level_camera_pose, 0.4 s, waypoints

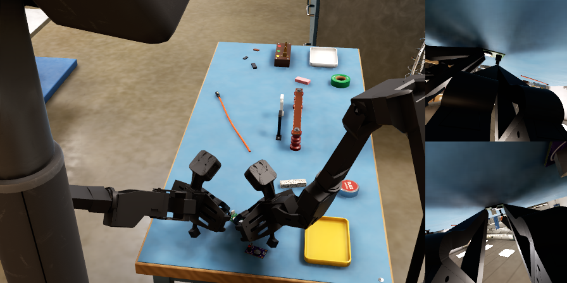R 48 781 876, -57 56 60, -72 0 -69, 24. L 17 766 889, 63 54 55, -67 2 75, 0. Camera 1595, -1 56 83, 100 2 0
R512695469443556560428500431024 L504691472563554555433502575000

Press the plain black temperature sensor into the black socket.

R512695469443557559428500431020 L503688472563554556433501575000
